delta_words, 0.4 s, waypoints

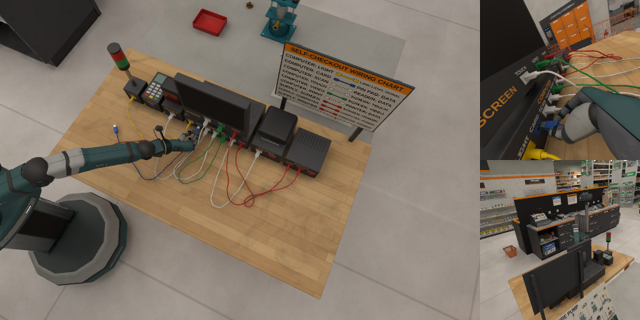R -201 1194 566, 36 45 82, 86 18 -47, 2, tips 14 34 125, 17 59 126, 6 45 62. Base. Camera 2088, 0 94 35, 100 0 0

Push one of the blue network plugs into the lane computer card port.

R right 5 away 4 tipaway 0 close 2t503514496i502486495m500500500
